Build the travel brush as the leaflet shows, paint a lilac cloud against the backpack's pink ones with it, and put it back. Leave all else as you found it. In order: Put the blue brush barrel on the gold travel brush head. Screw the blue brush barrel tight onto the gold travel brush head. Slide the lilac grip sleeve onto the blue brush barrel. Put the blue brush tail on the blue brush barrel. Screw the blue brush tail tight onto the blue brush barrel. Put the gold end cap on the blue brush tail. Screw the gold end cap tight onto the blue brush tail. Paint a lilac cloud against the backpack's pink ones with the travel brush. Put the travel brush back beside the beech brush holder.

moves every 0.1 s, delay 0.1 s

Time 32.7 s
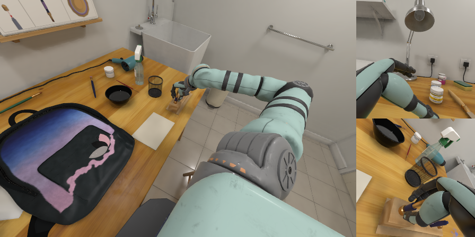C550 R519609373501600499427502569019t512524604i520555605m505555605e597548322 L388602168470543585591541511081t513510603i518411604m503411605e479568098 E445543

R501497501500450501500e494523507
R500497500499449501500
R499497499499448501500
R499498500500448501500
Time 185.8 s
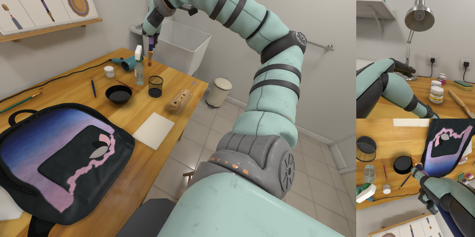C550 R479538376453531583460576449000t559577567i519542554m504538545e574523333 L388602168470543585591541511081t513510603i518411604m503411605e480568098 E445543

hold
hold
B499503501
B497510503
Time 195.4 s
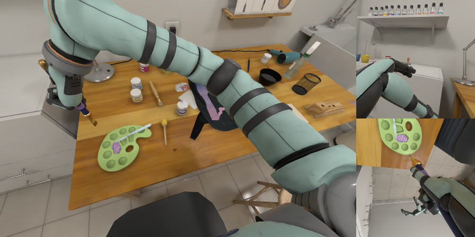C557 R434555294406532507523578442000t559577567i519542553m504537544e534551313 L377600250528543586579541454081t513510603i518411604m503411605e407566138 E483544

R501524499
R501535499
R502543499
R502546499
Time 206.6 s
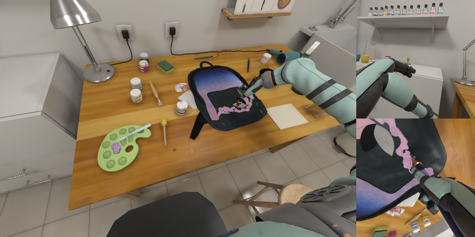C557 R569595357444533576470577444000t559577567i519541553m504538545e628560270 L377600250528543586579541454081t513510603i518411604m503411605e406566138 E483544

R459495480500492500500i500500499m500501500e496498509
R456495479500491500500e495502510
R455495478500491500500e492503514
R454495478500491500500e490505516
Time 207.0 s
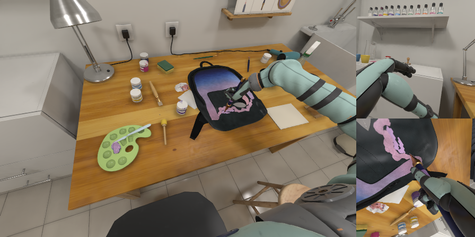C557 R552593349437533570476577441000t559577567i519541553m504537545e626560273 L377600250528543586579541454081t513510603i518411604m503411605e406566138 E483544

R454495478500491501500i500500498e488508518
R454495478500491501500m500502499
R454496478500491500500
R454495479500491500500i500501496m500503498
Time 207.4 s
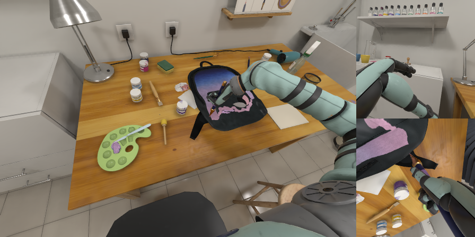C557 R532592339428533561483578439000t559577567i519541553m504538545e621563281 L377600250528543586579541454081t513510603i518411604m503411605e406566138 E483544

R454495479500491500500
R455495478500491500500
R455495478499491500500
R455496478499491500500
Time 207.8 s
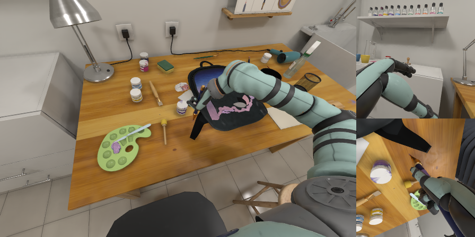C557 R513591331422533553491578438000t559577567i519541553m504538545e610568292 L377600250528543586579541454081t513510603i518411604m503411605e407566138 E483544

R455496478500491501500
R455495478500491501500
R455495479500492500500
R455495479500492500500
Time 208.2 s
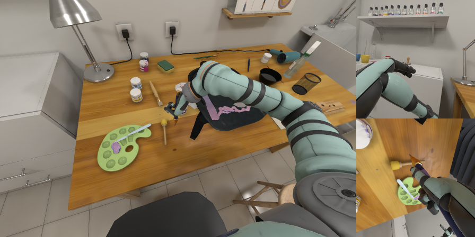C557 R493589321415533542499577437000t559577567i519541553m504538544e594572302 L377600250528543586579541454081t513510603i518411604m503411605e407566138 E483544

R455495478500491500500
R455496479500491500500
R455496479500492500500e452504508
R456495479500492501500
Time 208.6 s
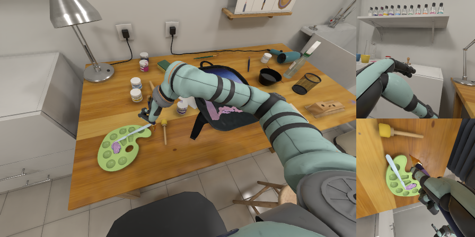C557 R472588311411533530508577437000t559577567i519541553m504538544e574573310 L377600250528543586579541454081t513510603i518411604m503411605e407566138 E483544

R456495479500491501500
R455495479500491500500
R456497480500492500500
R461503482500493501500
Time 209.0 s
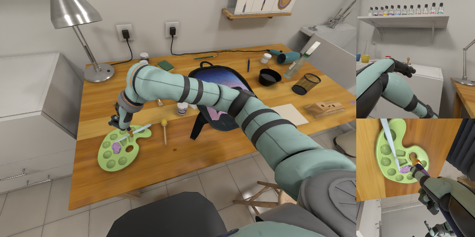C557 R448587301407534516518577439000t559577567i519541553m504538544e552573311 L377600250528543586579541454081t513510603i518411604m503411605e407566138 E483544

R468510485500494501500
R482516490
R494518496
R500511500
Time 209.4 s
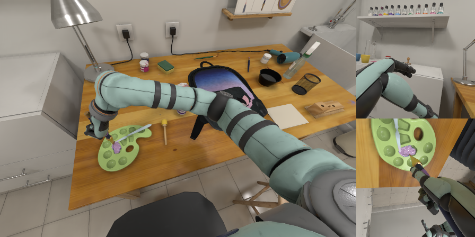C557 R434591294406533508523578441000t559577567i519541553m504538544e539575308 L377600250528543586579541454081t513510603i518411604m503411605e407566138 E483544

R502502500499500500500m500502499
R502499500i500501498
hold
hold
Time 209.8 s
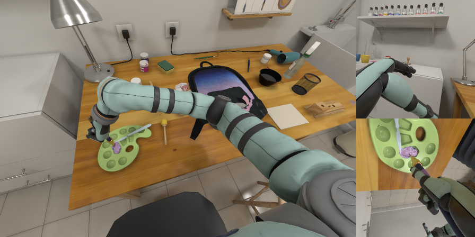C557 R434595294406534507523577440000t559577567i519541553m504538544e539577307 L377600250528543586579541454081t513510603i518411604m503411605e407566138 E483544

hold
hold
R502498500
hold
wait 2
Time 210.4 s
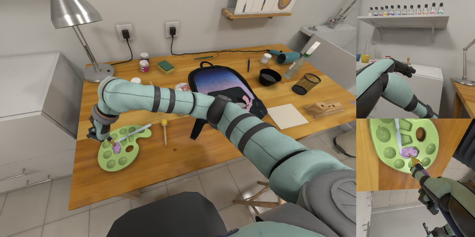C557 R434595294406533508523577440000t559577567i519541553m504538544e539577307 L377600250528543586579541454081t513510603i518411604m503411605e407566138 E483544

R502503499
R502508498500501501500
R501508498
R501507499
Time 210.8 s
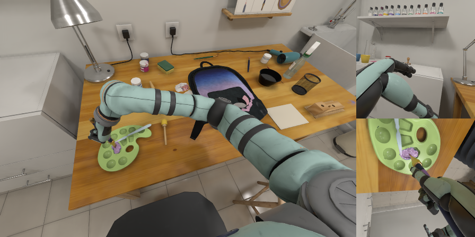C557 R434597294406533508522577440000t559577567i519541553m504538544e539579306 L377600250528543586579541454081t513510603i518411604m503411605e407566138 E483544

R501506500
R501504500
R502502499
Ri500500499m500501500
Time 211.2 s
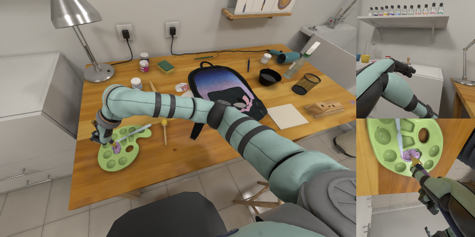C557 R434600294406533508522577440000t559577567i519541553m504538544e540581305 L377600250528543586579541454081t513510603i518411604m503411605e407566138 E483544

R501500500
R501500500499500501500
R501500500
hold
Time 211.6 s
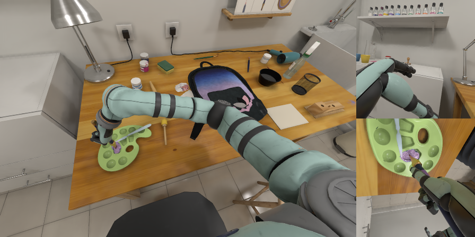C557 R434600294406533508522577440000t559577568i519541553m504538545e540581306 L377600250528543586579541454081t513510603i518411604m503411605e407566138 E483544

Ri501501498
R501498500
R501489500i501501496m500503499
R503478500i500501496
R515475505500503501500i500501497e510491507
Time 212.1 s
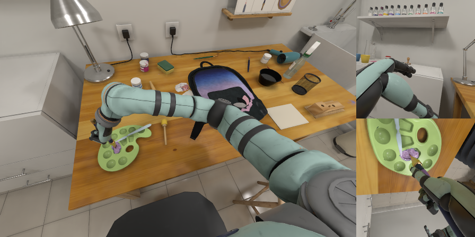C557 R434598294406533508522577440000t560577567i519541553m504538545e540580306 L377600250528543586579541454081t513510603i518411604m503411605e407566138 E483544

R529479511500505500500m500501499e524494509
R540486517500507500500i500500499m500501500
R547493521500509500500
R550497522500509500500m500501499
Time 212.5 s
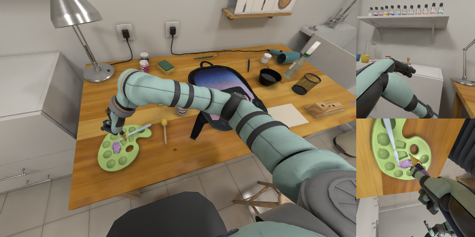C557 R448589300407533517516577438000t560577567i519541553m504538545e550576310 L377600250528543586579541454081t513510603i518411604m503411605e407566138 E483544

R550498522500509500500
R550497522500509500500i500501498
R550497522500509500500
R550498523500510500500i500501496m500503499e548497487
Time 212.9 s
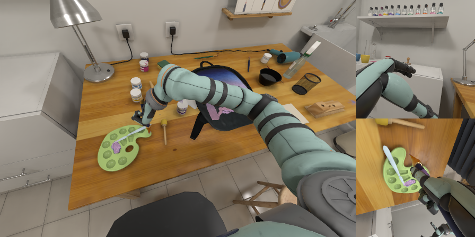C557 R470589310410532530506577436000t560577567i519541553m504537545e572575309 L377600250528543586579541453081t513510603i518411604m503411605e407566138 E483544

R550498523500510499500e546496484
R551498522500509499500
R551498522500509500500
R550497523500510500500
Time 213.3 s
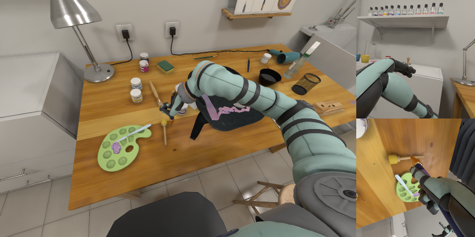C557 R492588321416532543497577436000t560577567i519541552m504538545e593573303 L377600250528543586579541453081t513510603i518411604m503411605e407566138 E483544

R550497523500510500500
R550498522500510500500
R549497522500510500500
R549497522500510499500
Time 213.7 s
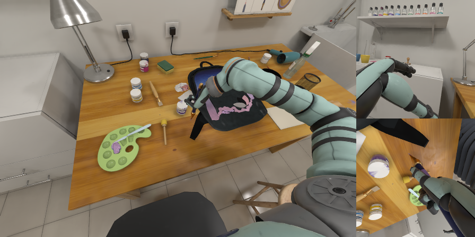C557 R511588331422532553489577437000t560577567i519541552m504538545e611567292 L377600250528543586579541453081t513510603i518411604m503411605e406566138 E483544

R549497523500510499500
R549497523500510500500
R549497522501509500500
R549497522501509500500
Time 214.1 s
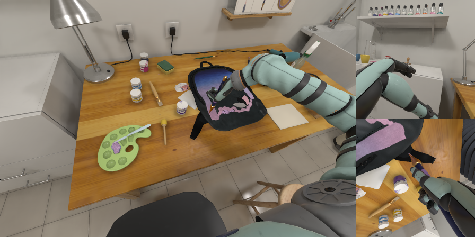C557 R536587343432532565479577440000t560577567i519540552m504538545e622559281 L377600250528543586579541453081t513510603i518411604m503411605e406566138 E483544

R549497522500510500500
R549498523500511499500
R548499522500510499500
R544504520500509500500
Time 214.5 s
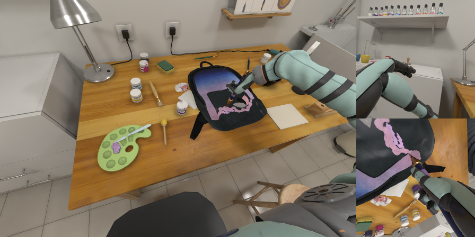C557 R555586352441532574471577443000t560577567i519540552m504538545e627554273 L377600250528543586579541453081t513510603i518411604m503411605e406566138 E483544

R538510518500508500500
R524517511500506500500
R510520504
R502512500
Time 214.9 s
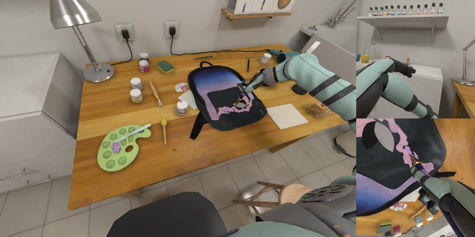C557 R571592360449532580465577446000t560577567i519540552m504538545e628558271 L377600250528543586579541453081t513510603i518411604m503411605e406566138 E483544

R500503499i500501497m500502499
Ri500501498m500501499
hold
hold
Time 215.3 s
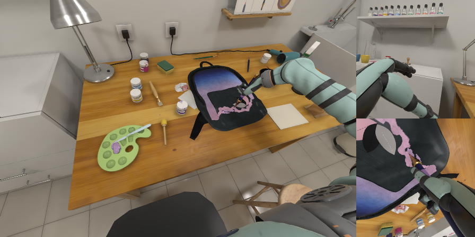C557 R572594360449532580465577447000t560577567i519541552m504538545e628560270 L377600250528543586579541454081t513510603i518411604m503411605e406566138 E483544

hold
R499499499
hold
R499498498
hold
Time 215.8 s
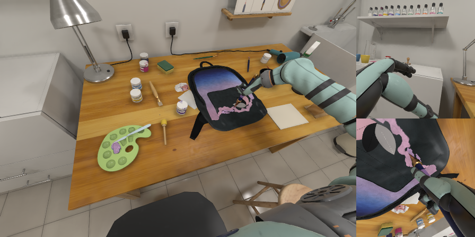C557 R571595360449532580465577447000t560577567i519541552m504538545e627560271 L377600250528543586579541454081t513510603i518411604m503411605e406566138 E483544

hold
hold
R503506501
R505513502499500500500
R503512502
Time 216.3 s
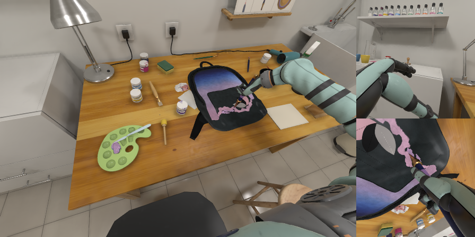C557 R571595360449532580465577447000t560577567i519541552m504538545e627561271 L377600250528543586579541454081t513510603i518411604m503411605e406566138 E483544

R502507501
R501503499
hold
Ri500500499m500501500
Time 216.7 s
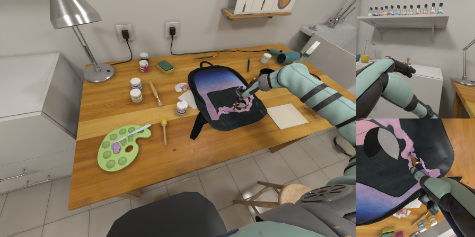C557 R573600361449533580465576446000t560577567i519541552m504538545e627564271 L377600250528543586579541453081t513510603i518411604m503411605e406566138 E483544

R500499499
R500499498
R502499493i500501498m500502499
R503499488i500500499m500501500
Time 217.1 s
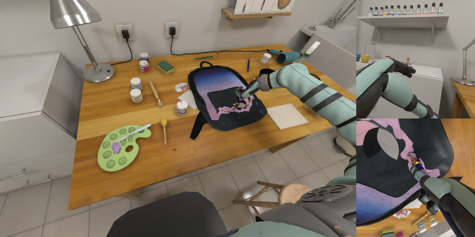C557 R573600361449533580465576446000t560577567i519540553m504538545e627564271 L377600250528543586579541454081t513510603i518411604m503411605e406566138 E483544

R501499487
R498499488
R498499488
R497499489i500501498
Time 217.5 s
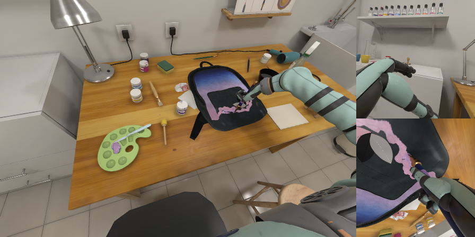C557 R573600356450533580465576446000t560576568i519540553m504538546e629562267 L377600250528543586579541454081t513510603i518411604m503411605e406566138 E483544

R494499492m500501499
R491499494e501496500
R490499495i500501496m500503498
R490499496
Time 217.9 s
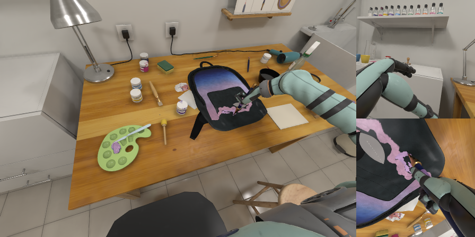C557 R570600353450533580465576446000t560576568i519541552m504538546e630560265 L377600250528543586579541454081t513510603i518411604m503411605e406566138 E483544

R489499497
R489499499
R490499500
R490499500
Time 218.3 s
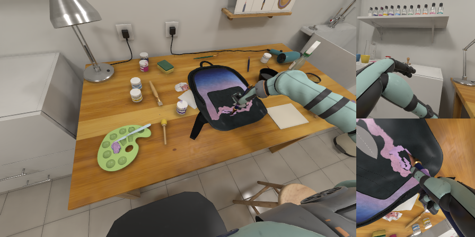C557 R566600352450534580465576446000t560576568i519541552m504538545e629560266 L377600250528543586579541454081t513510603i518411604m503411605e406566138 E483544

R490499501
R490499501
R490499504
R490499507
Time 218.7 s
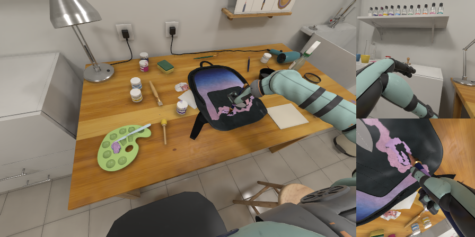C557 R562600352450534579465576445000t561576567i519540552m504538545e628560269 L377600250528543586579541454081t513510603i518411604m503411605e406566138 E483544

R490499508
R491499509
R495499510
R500499510
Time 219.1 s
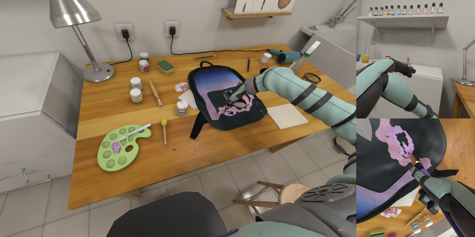C557 R557600356450534579465576445000t560576567i519540552m504538545e626563273 L377600250528543586579541454081t513510603i518411604m503411605e406566138 E483544

R503499509
R504499506
R506499504
R507499503
